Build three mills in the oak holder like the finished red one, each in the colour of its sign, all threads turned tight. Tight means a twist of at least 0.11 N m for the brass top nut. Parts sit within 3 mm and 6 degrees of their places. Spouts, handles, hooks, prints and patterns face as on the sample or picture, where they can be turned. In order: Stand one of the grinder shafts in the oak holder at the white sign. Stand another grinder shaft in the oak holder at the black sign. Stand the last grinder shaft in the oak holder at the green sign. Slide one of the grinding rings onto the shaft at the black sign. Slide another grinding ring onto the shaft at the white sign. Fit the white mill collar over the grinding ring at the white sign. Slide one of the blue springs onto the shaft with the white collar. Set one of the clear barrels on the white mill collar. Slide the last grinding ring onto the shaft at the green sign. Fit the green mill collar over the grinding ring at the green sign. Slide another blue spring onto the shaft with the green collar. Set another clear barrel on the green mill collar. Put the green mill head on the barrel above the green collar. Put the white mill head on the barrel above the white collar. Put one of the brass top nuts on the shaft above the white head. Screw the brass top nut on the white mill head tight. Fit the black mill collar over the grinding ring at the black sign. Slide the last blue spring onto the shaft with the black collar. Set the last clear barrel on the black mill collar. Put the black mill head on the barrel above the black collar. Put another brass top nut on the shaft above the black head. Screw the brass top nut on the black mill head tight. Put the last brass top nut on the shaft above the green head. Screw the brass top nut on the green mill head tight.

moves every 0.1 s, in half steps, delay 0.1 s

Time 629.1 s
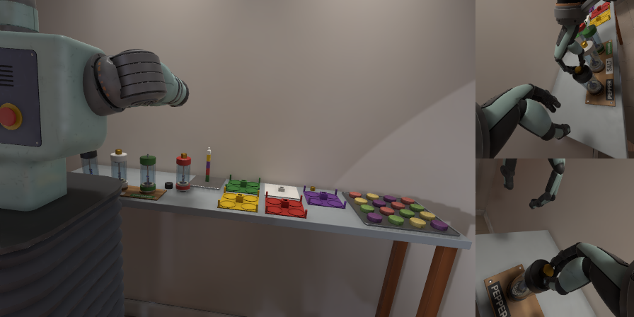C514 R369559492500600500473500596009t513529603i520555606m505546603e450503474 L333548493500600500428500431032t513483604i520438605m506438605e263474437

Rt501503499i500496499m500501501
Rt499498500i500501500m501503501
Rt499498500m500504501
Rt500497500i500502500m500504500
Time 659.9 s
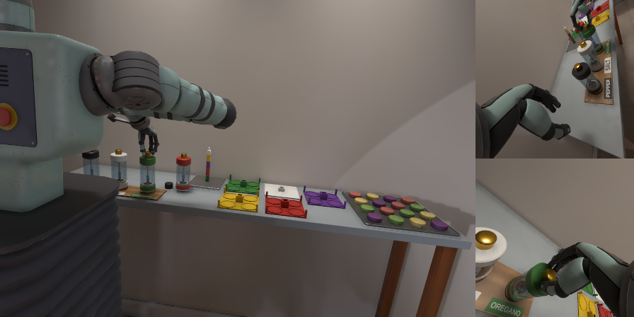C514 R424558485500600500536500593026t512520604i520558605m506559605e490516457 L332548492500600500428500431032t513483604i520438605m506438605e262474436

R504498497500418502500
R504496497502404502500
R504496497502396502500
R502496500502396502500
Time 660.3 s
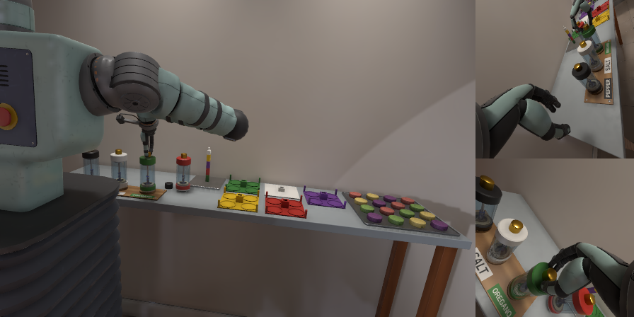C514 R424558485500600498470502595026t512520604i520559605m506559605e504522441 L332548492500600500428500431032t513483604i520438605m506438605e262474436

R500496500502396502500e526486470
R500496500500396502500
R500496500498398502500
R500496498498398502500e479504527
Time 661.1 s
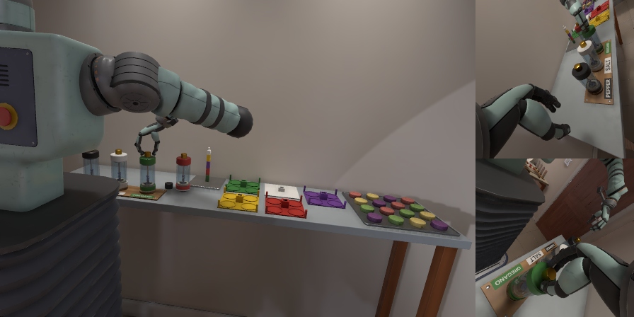C514 R425558485500600500402500480026t512520604i520559605m506559605e501520445 L332548492500600500428500431032t513483604i520438605m506438605e262474436

R500496498500410500500
R500496498500426500500
R499498496502458498500
R501498496502486498500
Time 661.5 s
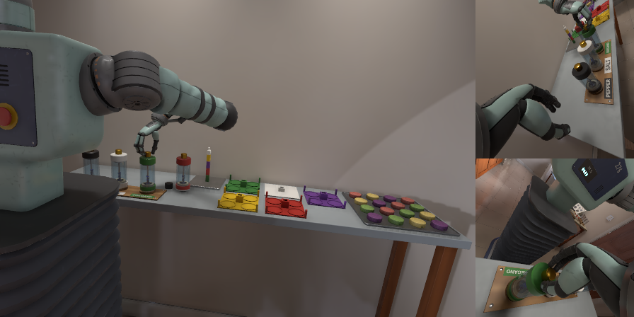C514 R424558485499600499440499420026t512520604i520559605m506559605e489517457 L332549492500600500428500431032t513483604i520438605m506438605e262474436

hold
hold
hold
hold
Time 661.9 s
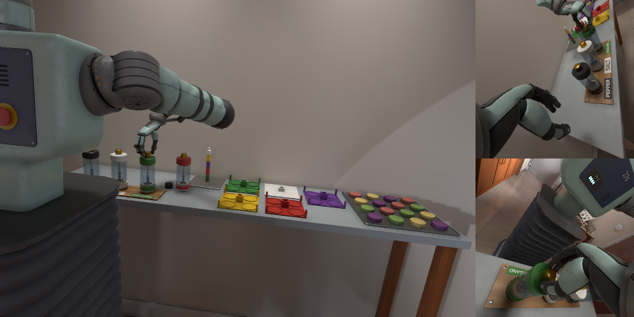C514 R424558485500600500442500419026t512520604i520559605m506559605e489516457 L332548492500600500428500431032t513483604i520438605m506438605e262474436

R500498498t500505500i500496500m500496500
hold
R502500498t500505500i500496500m500496500
Rt500504500i500496500m500495500
Rt500499500i500496500
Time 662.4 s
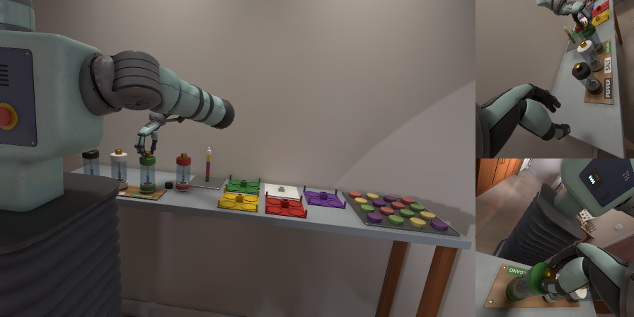C514 R424558485500600500442500419019t512524605i520555605m506555605e489516457 L332548492500600500428500431032t513483604i520438605m506438605e262474436

Rt500501500i499500500m499500500
Rt501507498i499499499m499499499
R502498498500506500500t501513497i499498499m500498499
R502498498500530500500t501513496i500495499m500495498
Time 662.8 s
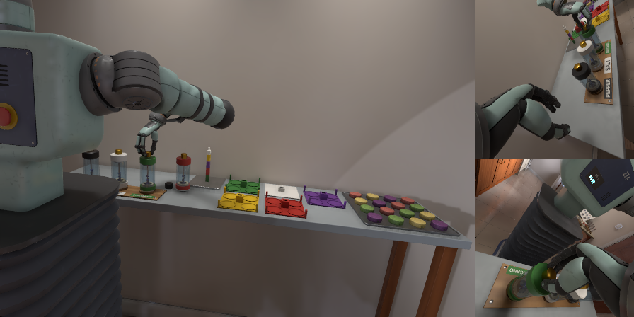C514 R424558485500600500441500419017t512525604i520555605m505554605e489517457 L332548492500600500428500431032t513483604i520438605m506438605e262474436

R502498498500558500500
R501498496500582500500i499493499m500493498
R501498496502596500500t502510497i499493498
R502498498502602500500e553512441
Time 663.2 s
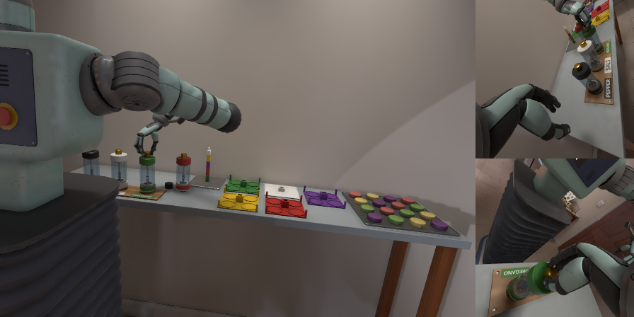C514 R424558485500600499415500448015t512527604i521554605m505554605e496519451 L332548492500600500428500431032t513483604i520438605m506438605e262474436

R502498498500604500500
R502498498500602502500
R500498498502602502500e528496464
R500498498500602500500
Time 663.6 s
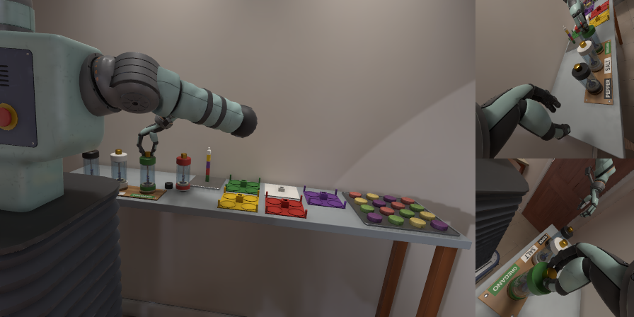C514 R424558485501600499403501523015t512526604i521553605m506553605e506519440 L332548492500600500428500431032t513483604i520438605m506438605e262474436

R500498498500602500500
R500498498500602500500
R500498498502604500500e466524535
R500498500502604500500t503512497i498495499
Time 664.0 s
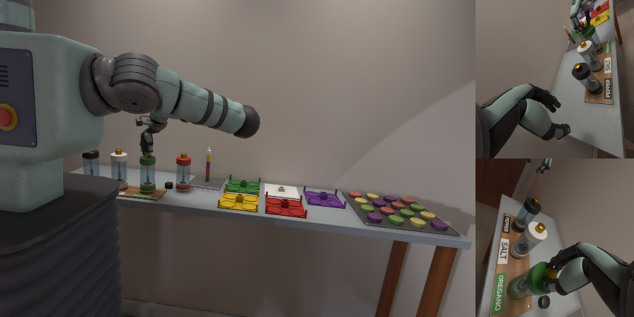C514 R424558485500600499446501584015t512526604i521553605m506553605e506519439 L332548492500600500428500431032t513483604i520438605m506438605e262474436

R500498500500600498500
R502498498500590498500
R500498498502574498500
R500498500500542498500
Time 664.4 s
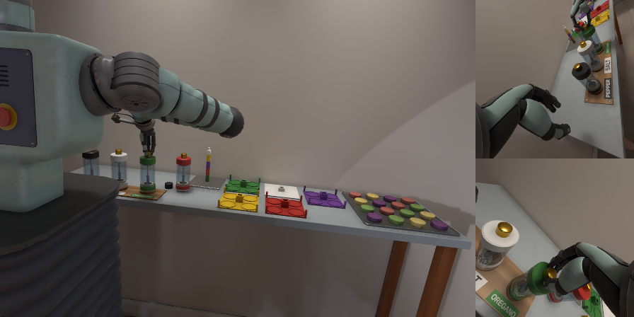C514 R424558485499600500524500597015t512526604i520554605m506553605e492519454 L332548492500600500428500431032t513483604i520438605m506438605e262474436

R502498500500514498500t502509497i499496498m500496498
Rt501503499i500498499m500499499
R503498496t500499500i500501500m500501500
Rt500499500i500501500m500501500
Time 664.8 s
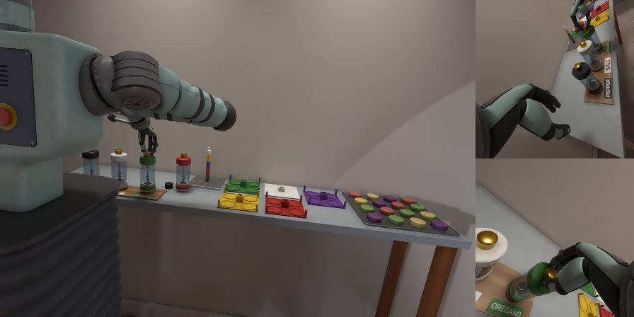C514 R424558485500600500536500593015t512526604i520554605m506554605e491518456 L332548492500600500428500431032t513483604i520438605m506438605e262474436

Rt500498500i500502500m500502500
Rt500498500i500503500m500503500
Rt500496500i500505500m500505500
Rt501495500i500503500
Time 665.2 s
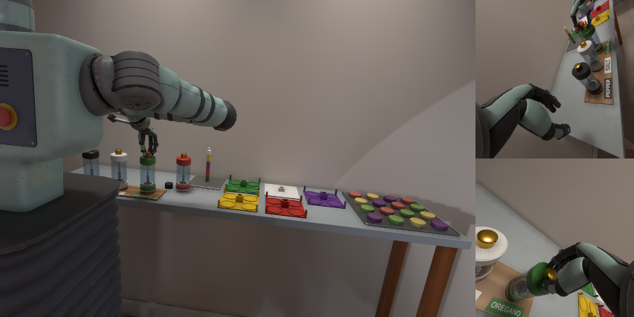C514 R424558485500600500535500594021t512523604i520557605m506556605e491517456 L332548492500600500428500431032t513483604i520438605m506438605e262474436

Rm500502500
Rt501499500
hold
hold
R502498498500496500500
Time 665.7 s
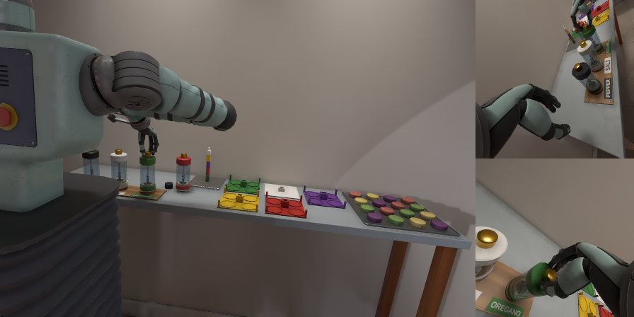C514 R424558485500600500535500594027t513519604i520559605m506559605e491517456 L332548492500600500428500431032t513483604i520438605m506438605e262474436

R502498498500470500500
R500498498500438500500
R502498498500416500500
R503496496500402502500
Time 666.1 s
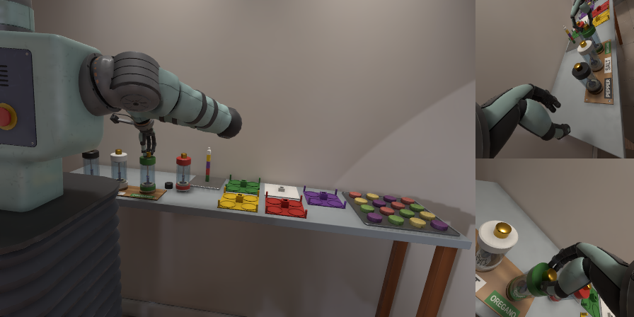C514 R424559485500600499504501600027t513519604i520559605m506559605e495522450 L332549492500600500428500431032t513483604i520438605m506438605e262474436

R504496497500394502500
R502496500500392502500
R500496500500394502500
R500496500501396504500e507488495
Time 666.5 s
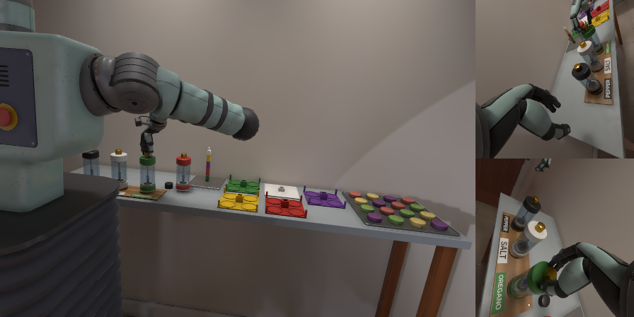C514 R425559485501600499432502573027t513519604i520559605m506559605e506521438 L332548492500600500428500431032t513483604i520438605m506438605e262474436

R500496500501396504500
R500494500500394502500
R500494498500394500500e460506548
R498496498500394500500
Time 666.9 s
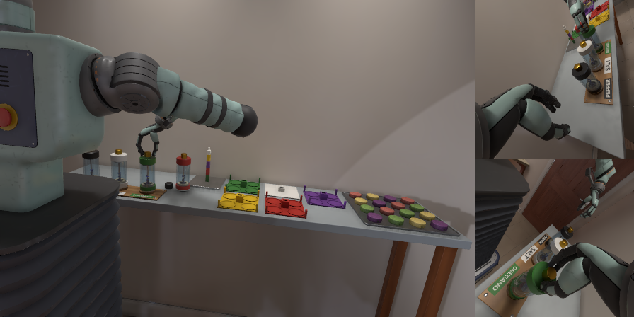C514 R425558485501600500400501503027t513519604i520559605m506559605e505519441 L332548492500600500428500431032t513483604i520438605m506438605e262474436

R497496496500394502500
R499496496500396500500
R500496498500408498500
R502498498500424498500
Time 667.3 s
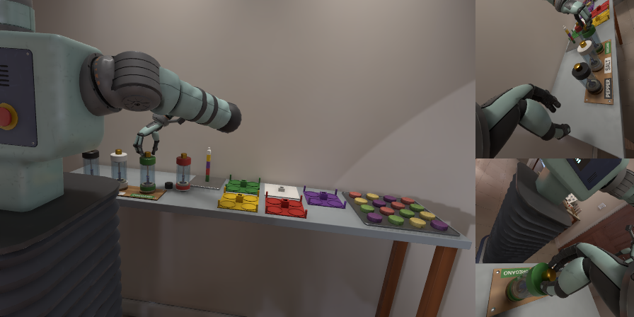C514 R424558485499600500432499426027t513519604i520559605m506559605e491517456 L332548492500600500428500431032t513483604i520438605m506438605e262474436

R502498498500456500500
hold
R504498497502498498500
hold
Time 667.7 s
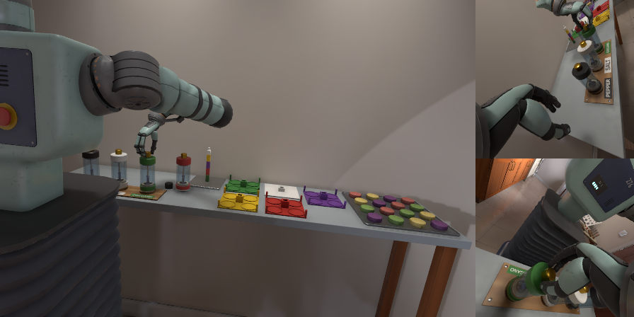C514 R424558485499600499448499414027t513519604i520559605m506559605e488516459 L332548492500600500428500431032t513483604i520438605m506438605e262474436

Rt500503500i500498500m500497500
Rt500505500i500495500m500495500
Rt500505500
R501498496t500505500i500495500m500495500
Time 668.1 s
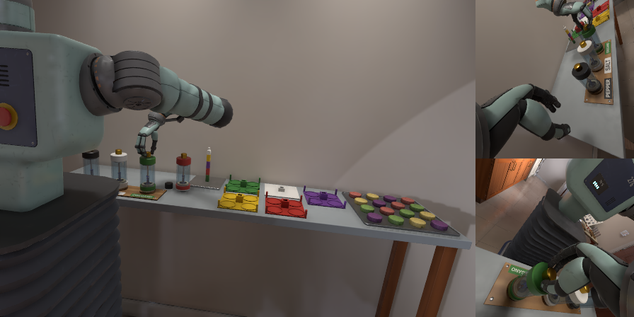C514 R424558485500600500449500414020t513523604i520555605m506555605e488516459 L332548492500600500428500431032t513483604i520438605m506438605e262474436

Rt500504500i500495500m500495500
Rt500499500i500495500m500499500
Rt500503499i500499499m500499499
Rt501509498i499498499m499497499
R502498498500506500500t501513497i499497499m499496498
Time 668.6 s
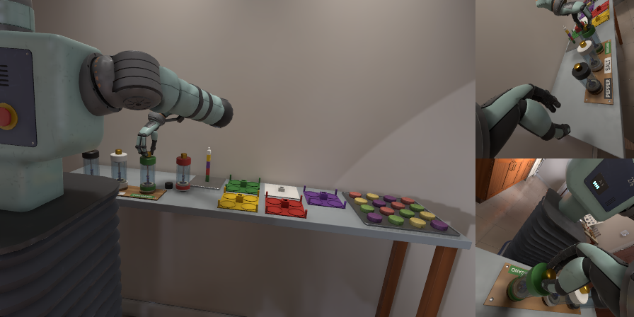C514 R424558485500600500448500414017t513523605i520553605m506554605e488516459 L332548492500600500428500431032t513483604i520438605m506438605e262474436

R502498498500532500500t501509497i499497499
R502498498502560500500t501508498i499495499m500495498
R502498498502584500500t501508498
R502498498500598500500t501510497m500494498
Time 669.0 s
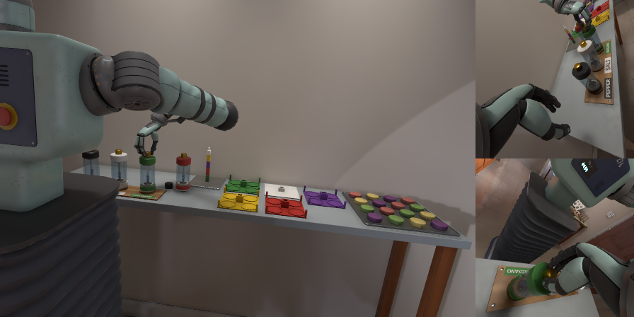C514 R424558485501600500424501435015t513525604i520553605m505553605e492517455 L332549492500600500428500431032t513483604i520438605m506438605e262474436

R502498498500604502500t501511497i499495498
R502498498502606502500t501512496i499494498m500494498e551506441
R502498498502606500500
R502498498502606500500e529494462
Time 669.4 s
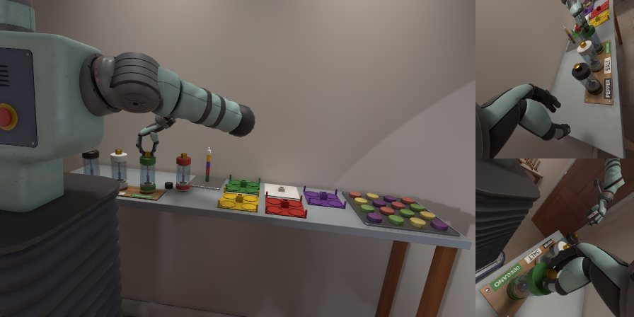C514 R425558485501600500400501508015t512526604i520553605m505553605e504519443 L332548492500600500428500431032t513483604i520438605m506438605e262474436

R500498498502606502500
R500498498502606502500
R500498498500604500500
R500498500502606500500
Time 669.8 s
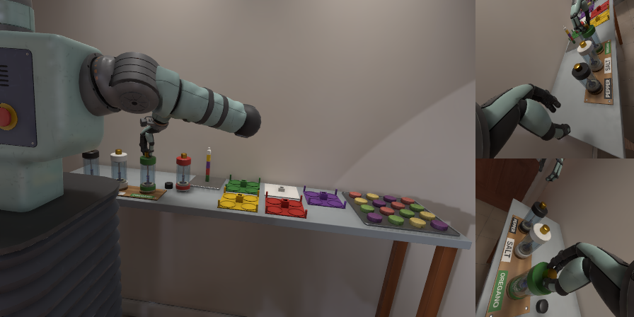C514 R424558485501600499444501583015t512526604i520553605m505553605e506519439 L332548492500600500428500431032t513483604i520438605m506438605e262474436

R502498500502606500500
R502498498502604500500
R500498498502594498500
R500498500502576498500
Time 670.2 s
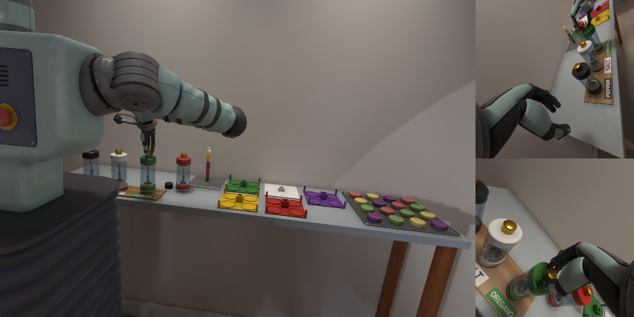C514 R424558485499600500518500598015t512526604i520552605m505553605e495520452 L332548492500600500428500431032t513483604i520438605m506438605e262474436

R502496500502542498500
R502496498500514498500t502509498i499496499m500495499
Rt501503499i500498499m500498499
Rt500499500i500501500m500501500
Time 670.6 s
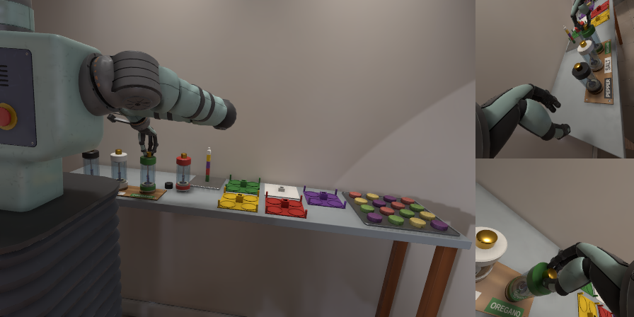C514 R424558485500600500536500593015t512525604i520553605m506553606e490516456 L332548492500600500428500431032t513483604i520438605m506438605e262474436

R502498498t500499500i500501500
Rt500499500i500502500m500502500
Rt500498500i500503500m500503500
Rt500496500i500504500m500504500
hold
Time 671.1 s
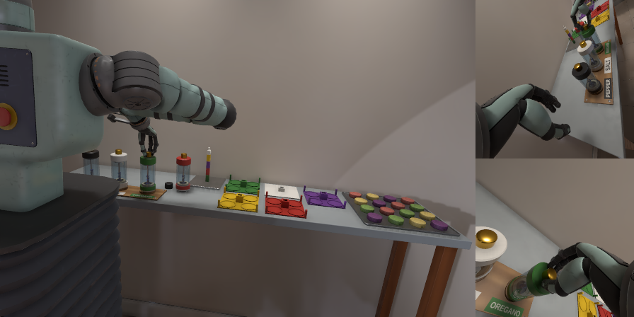C514 R424558485500600500536500593019t512523604i520555605m506555605e490517456 L332548492500600500428500431032t513483604i520438605m506438605e262474436

Rt500498500
Ri500501500
Ri500501500m500501500
hold
R502498498500496500500
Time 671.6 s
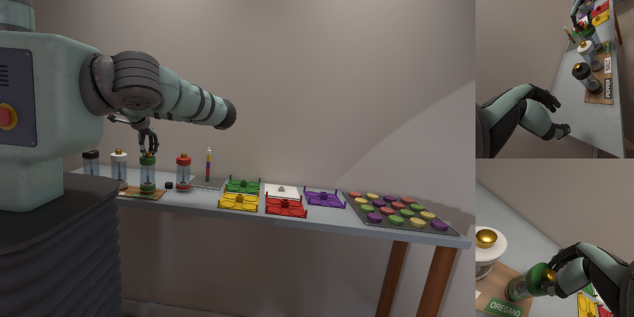C514 R424558485500600500536500593026t512520604i520558605m506559605e490517456 L332548492500600500428500431032t513483604i520438605m506438605e262474436

R501498496500470500500
R501498496500440500500
R502498498500416500500e556536432
R502496498500400502500
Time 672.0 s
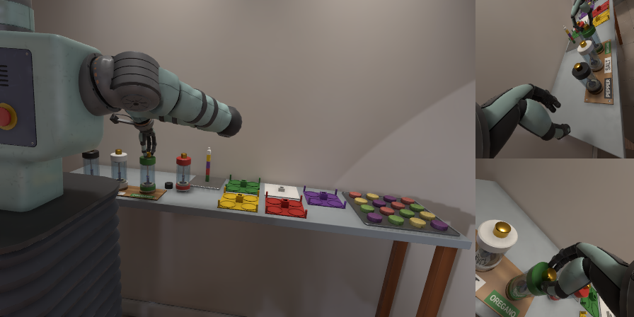C514 R424559485501600499496501600027t512520604i520559605m506559605e498523447 L332548492500600500428500431032t513483604i520438605m506438605e262474436

R502496498500394502500
R502496500500394502500
R502496500500396502500
R500496500500396502500e509486495
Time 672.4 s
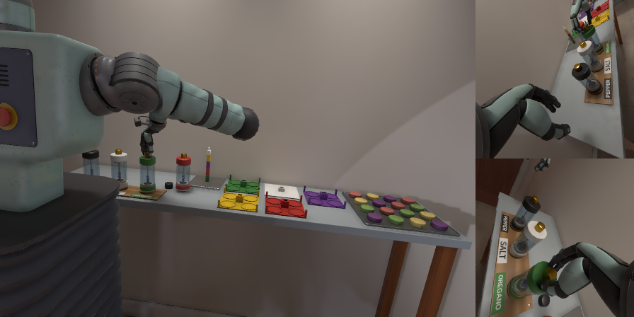C514 R425559485502600500426501567027t512520604i520559605m506559605e508519437 L332548492500600500428500431032t513483604i520438605m506438605e262474436

R500496500500396502500
R500496500498396502500
R500496500498394500500e464506545
R500496498500394500500
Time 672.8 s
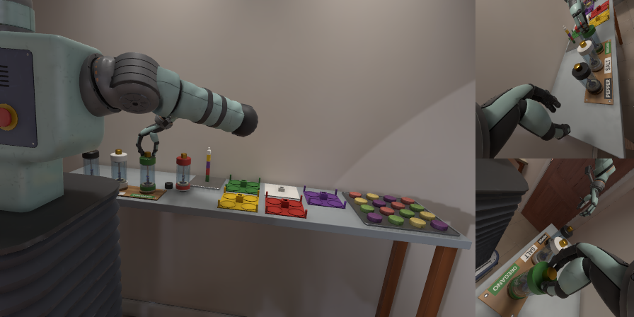C514 R425558485501600500400501495027t512520604i520559605m506559605e503519443 L332548492500600500428500431032t513483604i520438605m506438605e262474436

R497494496500396500500
R499496496500398500500
R500496498500408500500
R500498498500424498500
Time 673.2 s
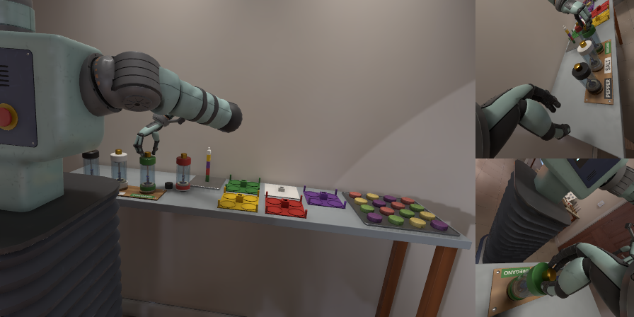C514 R424558485500600500431500428027t512520604i520559605m506559605e492517455 L332548492500600500428500431032t513483604i520438605m506438605e262474436

R502498498500456498500
hold
hold
hold
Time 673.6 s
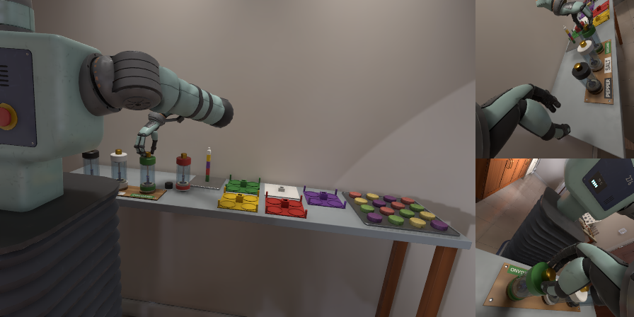C514 R424558485500600500446500416027t512520604i520559605m506559605e488516458 L332548492500600500428500431032t513483604i520438605m506438605e262474436

hold
hold
R504496497
R504496497
R502498498
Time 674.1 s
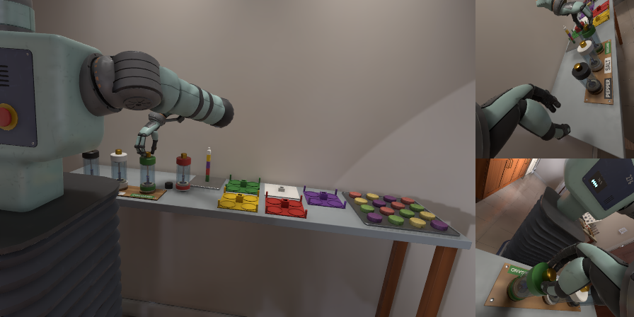C514 R425558485500600500446500416027t512520604i520559605m506559605e488515458 L332548492500600500428500431032t513483604i520438605m506438605e262474436

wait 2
R500498498t501505500i500495500m500494500
R498500498
Ri500495500
Rt500504500i500495500m500494500
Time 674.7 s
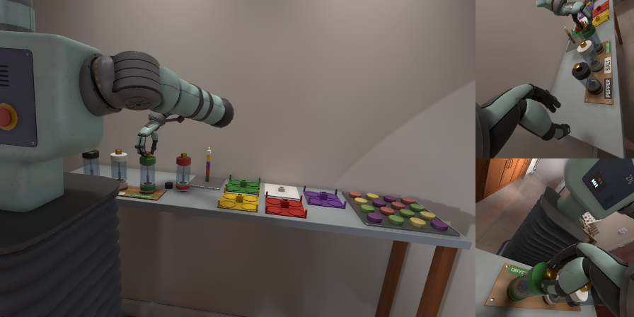C514 R424558485500600500446500416019t513523604i520555605m506555606e488516458 L332548492500600500428500431032t513483604i520438605m506438605e262474436

Rt500499500i500499500m500499499
Rt500504499i499498499m500497498
Rt501509498i499497499m500496498
R502498498500504502500t501513496i499495498m499495498
R502498498500530502500
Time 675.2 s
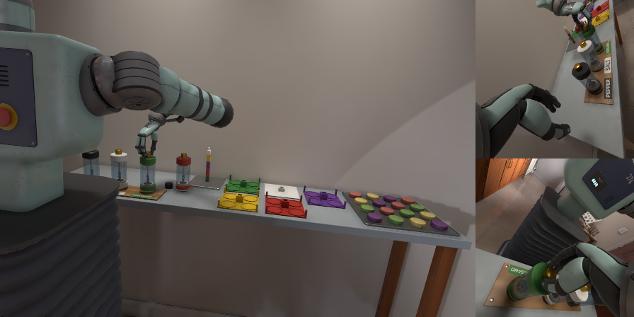C514 R424558485500600500446500416016t513524604i520553605m506553605e488516458 L332548492500600500428500431032t513483604i520438605m506438605e262474436

R502498498500560500500i499494498m499493498
R501498496502584500500t501510497
R501498496502598500500
R502498498500604500500
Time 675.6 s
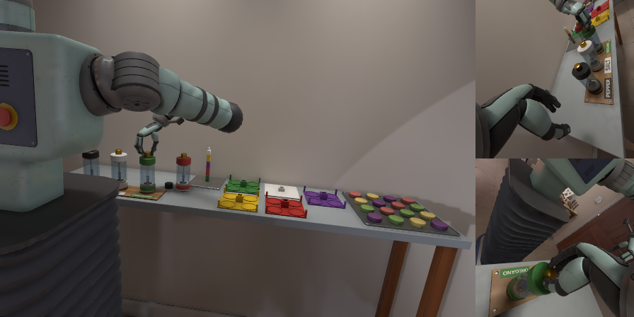C514 R424559485501600501408501461015t512525604i520553605m505552605e499518449 L332548492500600500428500431032t513483604i520438605m506438605e262474436

R502498498500604502500e547506443
R502498498500604502500
R502498498500606502500
R500498498502606500500e515500478
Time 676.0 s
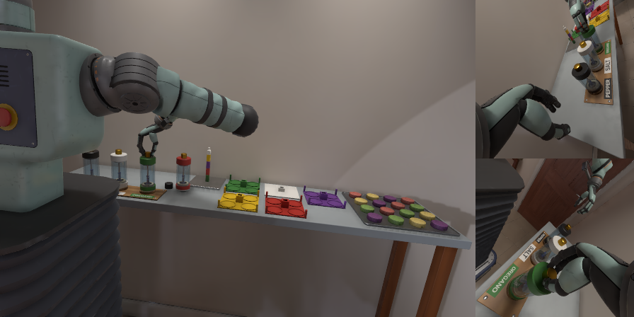C514 R424559485501600500404501529015t512525604i520553605m505552605e506518440 L332548492500600500428500431032t513483604i520438605m506438605e262474436

R500498498502604500500
R500498498500604502500
R500498498500606502500
R500498500502606500500
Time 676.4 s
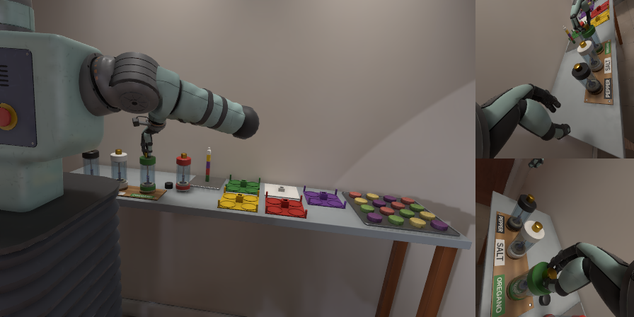C514 R424559485499600499463500593015t512525604i520553605m505552605e504521441 L332548492500600500428500431032t513483604i520438605m506438605e262474436

R500498500502604498500
R500498498500592498500
R500498498500574498500
R502498500502544498500
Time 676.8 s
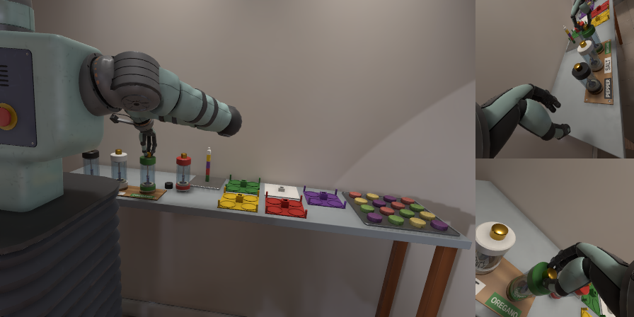C514 R424559485499600500530500595014t512525604i520553605m505552605e492519454 L332548492500600500428500431032t513483604i520438605m506438605e262474436

Rt501508498i499496499m500496498
Rt500503500i500499500m500499500
Rt500499500i500501500m500501500
Rt500499500i500501500m500501500
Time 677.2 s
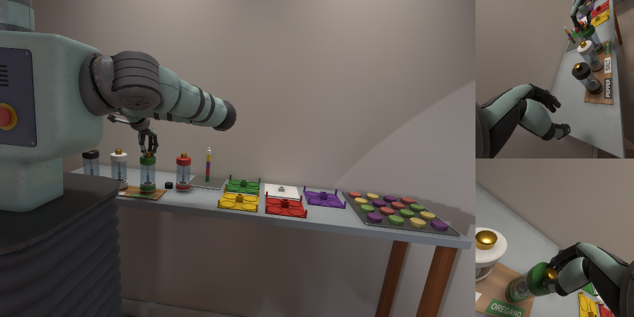C514 R424559485500600501537499593016t512524604i520553605m505553606e490517456 L332548492500600500428500431032t513483604i520438605m506438605e262474436

Rt500498500i500502500m500502500
R500496498t500498500i500503500m500503500
Rt500497500i500503500m500503500
hold
hold
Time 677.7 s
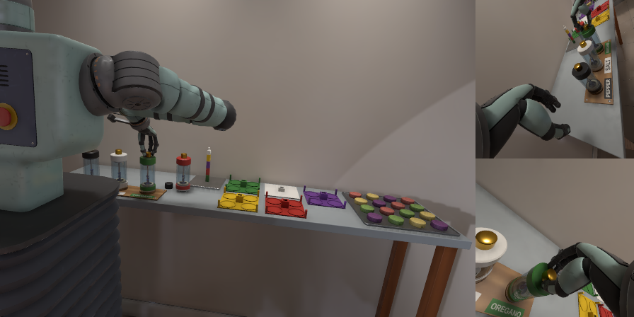C514 R424559485500600501537499593022t512521604i520556605m505556605e490517456 L332548492500600500428500431032t513483604i520438605m506438605e262474436

Ri500501500m500503500
Rt501500500i500501500
R502498498i500501500
R502498498500496500500t501499500i500501500m501501500
R501498496498470500500
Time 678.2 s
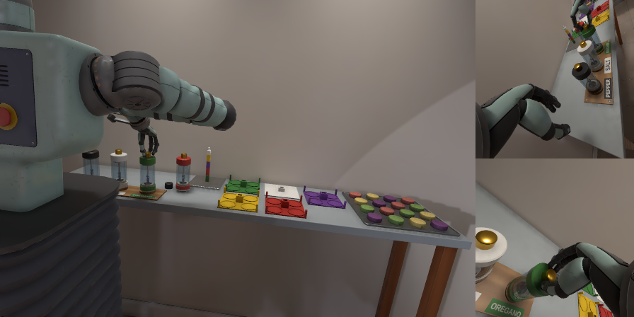C514 R424559485500600501536499593025t512520604i520558605m505559605e490517456 L332548492500600500428500431032t513483604i520438605m506438605e262474436

R501498496498440500500
R502498498500418500500
R502498498502402500500
R502496498502396502500
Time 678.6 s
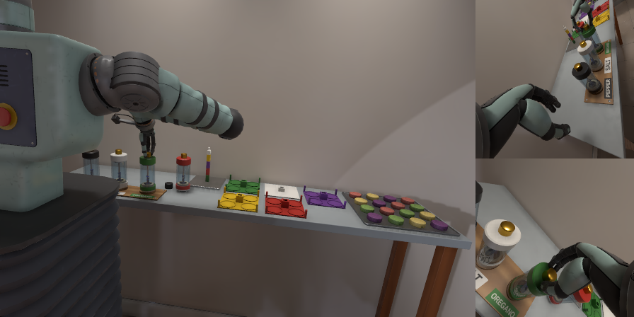C514 R424559485500600499498501600027t513520604i520559605m506559605e498523447 L332548492500600500428500431032t513483604i520438605m506438605e262474436

R502496498500396502500
R500496500500396502500
R500496500500396502500e509486493
R500496500500396502500
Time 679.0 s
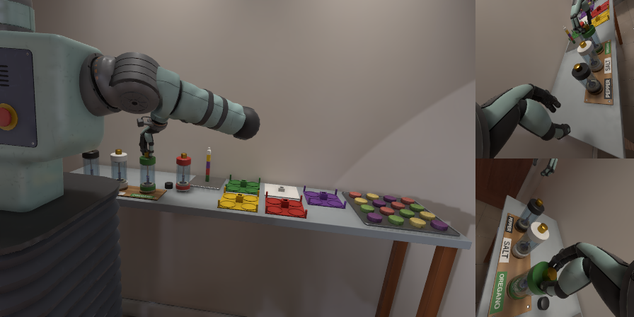C514 R424559485501600500427501569027t513520604i520559605m506559605e507519438 L332548492500600500428500431032t513483604i520438605m506438605e262474436

R500496500500396502500
R500496498500396502500
R500496498500396500500e454506552
R500496498500396500500
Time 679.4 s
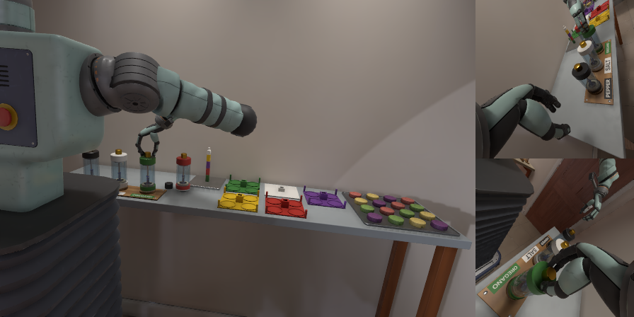C514 R424559485500600501401500488027t513519604i520559605m506559605e501519446 L332548492500600500428500431032t513483604i520438605m506438605e262474436

R499496496500398500500
R499496496500410498500
R500496498500426498500
R502498498500456498500
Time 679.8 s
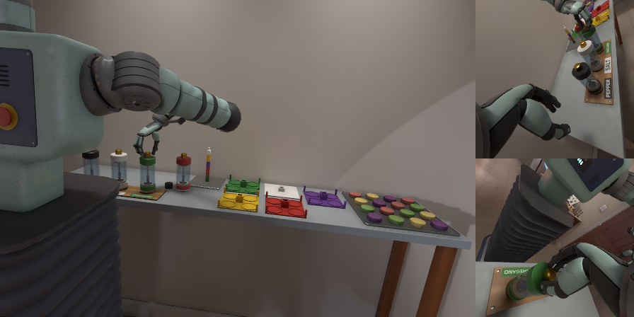C514 R424558485499600500433500426027t513519604i520559605m506559605e490516457 L332548492500600500428500431032t513483604i520438605m506438605e262474436

hold
hold
hold
hold
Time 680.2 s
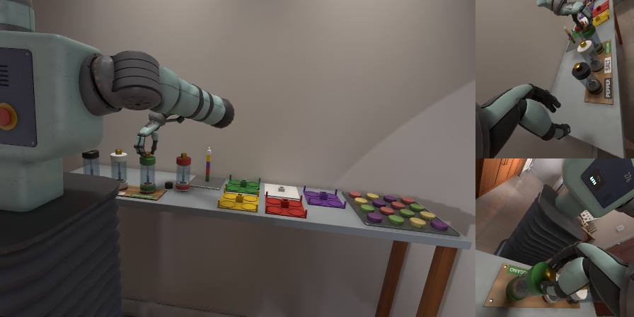C514 R424558485500600500443500418027t513519604i520559605m506559605e489516458 L332548492500600500428500431032t513483604i520438605m506438605e262474436

Rt500505500i500496500m500494500
hold
R501498496i500496500
R501498496t500504500i500496500m500494499
